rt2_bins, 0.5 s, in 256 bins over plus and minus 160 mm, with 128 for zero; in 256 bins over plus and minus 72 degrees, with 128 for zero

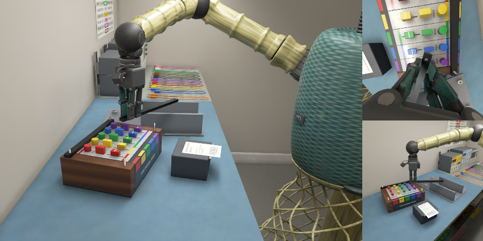R 759 -19 161, 0 0 -100, 72 -70 0, 17. Base. Camera 708 902 511, -11 -92 -38, -99 10 4

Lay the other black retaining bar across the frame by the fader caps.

0 127 223 127 128 128 155 255 128 128 128
